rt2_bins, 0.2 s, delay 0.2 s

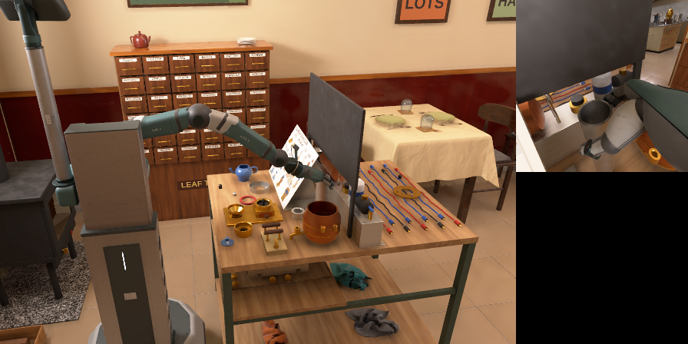R 1 -828 176, 46 -56 -69, -77 -64 0, 72, tips 15 3 124, 21 90 126, 4 90 125. Base. Camera -1502 -302 974, 89 -15 -43, -17 -99 -1

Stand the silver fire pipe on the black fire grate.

0 128 128 128 128 128 128 96 128 125 128 128 131 128 128 132 128 128 128 128
